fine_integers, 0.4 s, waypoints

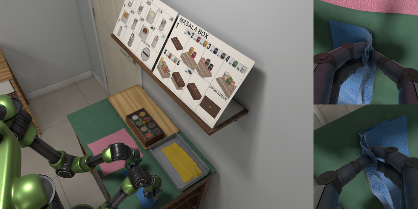R 527 -239 50, 1 0 -100, -96 30 -1, 0, tips 0 -1 143, 12 16 146, -12 15 146. L 519 -44 51, 1 1 -100, 100 3 1, 0, tips 0 11 144, 12 -6 145, -12 -3 146. Base. Camera 226 -738 1343, 38 58 -72, 84 -55 0
52721,-23901,4988,-18593,25202,-177,0,0,-65,14337,1152,1563,14620,-1151,1539,14618,51866,-4439,5123,21846,22558,217,0,0,1053,14362,1151,-590,14478,-1152,-267,14610,0,0,0

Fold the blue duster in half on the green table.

56235,-23841,2861,-18626,25253,-42,0,0,595,14004,1151,775,14377,-1152,867,14400,55366,-4378,2936,21906,22621,29,0,0,456,14129,1151,-422,14326,-1151,458,14255,-1,18,0
